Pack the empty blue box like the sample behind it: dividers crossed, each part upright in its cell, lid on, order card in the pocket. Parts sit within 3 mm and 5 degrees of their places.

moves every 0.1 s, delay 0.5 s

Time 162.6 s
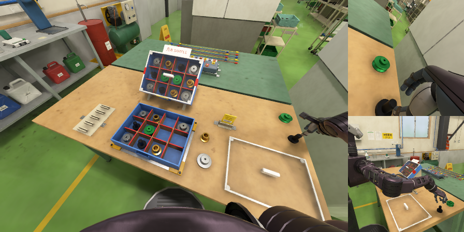C552 R647611316508600505582490556028t513519605i520560605m505560605r492534555l482533550e618555234 E500552

hold
R498499501
hold
R498499501
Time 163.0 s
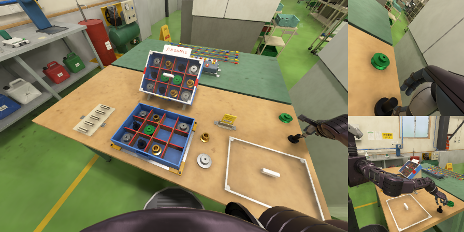C552 R648613316509599505582489556028t513519605i520560605m505560605r492534555l482533550e618554235 E500552

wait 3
R498507501
R498515502t500506500i500495500m500496500
R498519502
R498517501t500506500i500495500m500496500
R498511500t500505500i500495500m500496500
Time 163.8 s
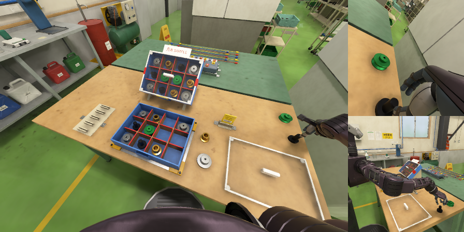C552 R648612316509599506582489556028t513519605i520560605m505560605r492534555l482533550e618554235 E500552

Rt500505500i500495500m500496500
Rt500500499i500494500m500501500
Rt500503499i500499500m500499500
Rt500509497i499497498m500496498r500500499l500500499
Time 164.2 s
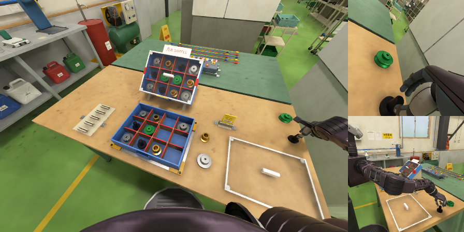C552 R647619317509599505582490556018t513524605i520555605m505556605r492534555l482533550e618554238 E500552

Rt501514496i499496498m500494498r500500497l500500498
Ri499495498l501500498
Rt501511497r500500498l501500498
Rr500500498l501500498
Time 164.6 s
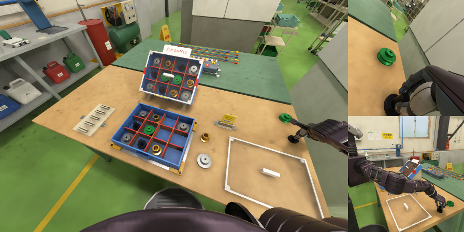C552 R647620317509599506582489556015t513525605i520551606m505555605r492534555l482533550e618554238 E500552

R499493500r500500498l500500498
R499483500
R499467500r500500498l500500498
R498452500
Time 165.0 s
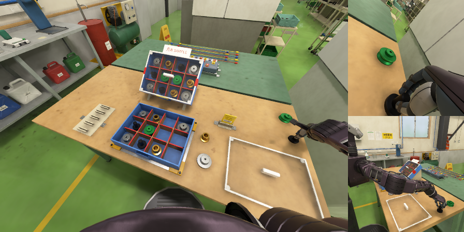C552 R647620317509599505582489556013t513527604i520551605m505554605r492534553l483533548e618554238 E500552

R490445500500498500500t501512496i499495498m500493497r500500498l500501498
R477448500500494500500t501514496i499494498r500501498
R462461500500489500500t501515495i499493498m499492497
R450479500500485500500i499494498l500501499
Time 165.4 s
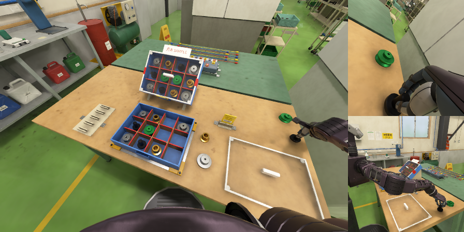C552 R647612317509599506583489556013t513527604i520551605m505554605r492533550l482533545e618554236 E500552

R442493501500483500500r500501499
R439501501500482500500
R438503501500482501500
R438504501500482501500
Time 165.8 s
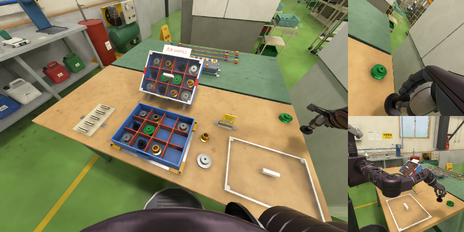C552 R640595317509599506578489561012t513528604i520551605m505554605r492534548l482534544e618554231 E500552

R438504502500482501500r499501500
R438504503500482501500
R439504504499482501500
R438504504499482500500
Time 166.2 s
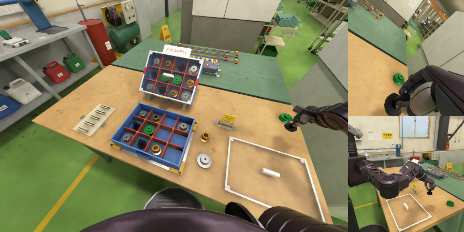C552 R617594317507599509562489578011t513528604i520550605m504554605r492535547l482535543e618554229 E500552

R438504506500482500500
R439504507500481501500
R440504508500481501500
R440503509500482500500
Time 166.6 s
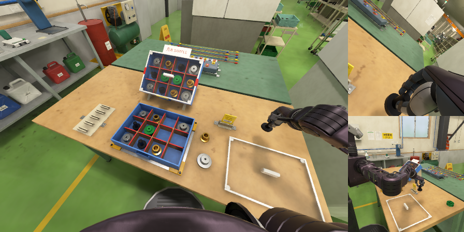C552 R590595319504599510538490592011t513528604i520550605m504554605r491536547l482535543e618552235 E500552

R439503510500482500500
R439503511500482500500e481484554
R441503512500482501500e476483553
R442502513500482500500e473486551
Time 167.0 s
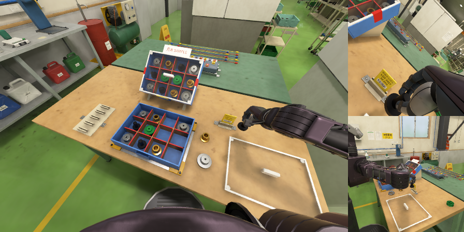C552 R570597321502599510517489598011t513528604i520550605m504554605r491536547l482535543e617550250 E500552

R441503513500482500500e469494549
R441503514500482500500e466496546
R441503514500482501500m500491496e465497541
R442502515500483501500e461498538
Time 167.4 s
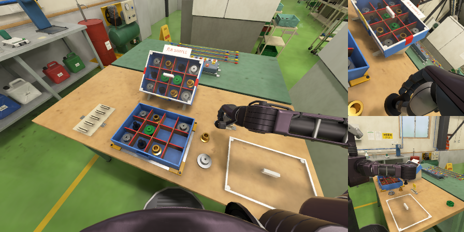C552 R546599326500599511493489599011t513528604i520550605m504554605r491536547l482535543e610545272 E500552

R442502515501483501500e462499534
R443502515501483500500e459499531
R450502513500484500500e464500524
R462501510500488500500e471500517
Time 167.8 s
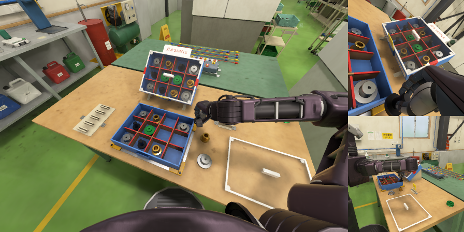C552 R523600331497600509469490594011t513528604i520550605m504554605r491536547l482535543e597543291 E500552

R476499506501492501500e483499509
R489499503
hold
hold
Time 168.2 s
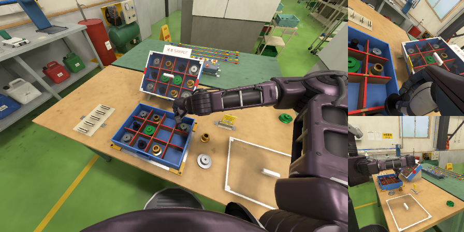C552 R500602337495600508446491584011t513528604i520550605m504554605r491536547l482535543e581542304 E500552

hold
hold
Rt500514495
R499499498
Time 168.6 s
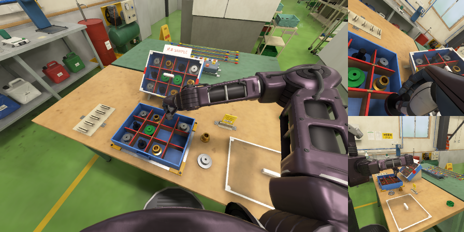C552 R495602339494599509442489581011t513528604i520550605m504554605r491536547l482535543e576542306 E500552

hold
R500499498
hold
hold
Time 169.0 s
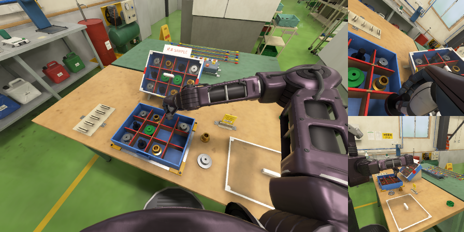C552 R495602339494599509442489581011t513528604i520550605m504554605r491536547l482535543e576542306 E500552

hold
R498508497
R498519496
R498529497
